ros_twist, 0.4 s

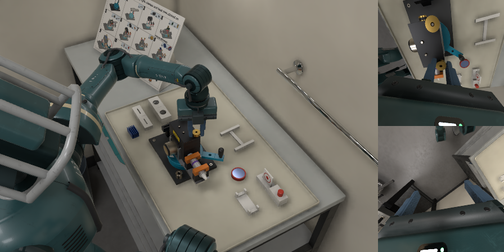R 371 -189 1167, 0 0 -100, 0 100 0, 110. L 374 382 1017, 0 0 -100, 99 11 0, 23. Base. Camera 376 -473 1935, -2 69 -72, 100 3 0

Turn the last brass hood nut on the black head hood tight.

right_twist: {linear: {x: 0.000, y: 0.000, z: 0.000}, angular: {x: 0.00, y: 0.00, z: 0.00}}
right_gripper: {position: 0.110}
left_twist: {linear: {x: 0.000, y: 0.000, z: 0.000}, angular: {x: 0.00, y: 0.00, z: -2.10}}
left_gripper: {position: 0.000}
cmd_vel: {linear: {x: 0.000, y: 0.000}, angular: {z: 0.000}}
